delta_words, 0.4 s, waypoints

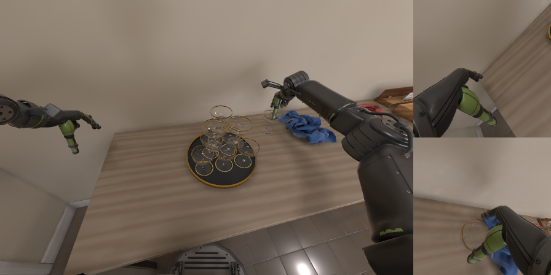R 347 413 604, 1 100 0, 33 0 94, 96, tips 15 -12 123, 24 101 126, 6 106 125, -10 40 66, -22 39 60. L -418 342 340, -1 100 1, 0 1 -100, 96, tips 15 12 123, 24 -105 124, 7 -106 125, -10 -40 66, -21 -40 59. Base. Head 0 45. Camera 544, 0 71 70, 100 0 0

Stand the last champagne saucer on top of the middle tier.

R left 2 down 29t500500500i500504499m500500500r500500499l500500500 L right 0 tipaway 0t500500500i500500500m500499500r500500500l501500499
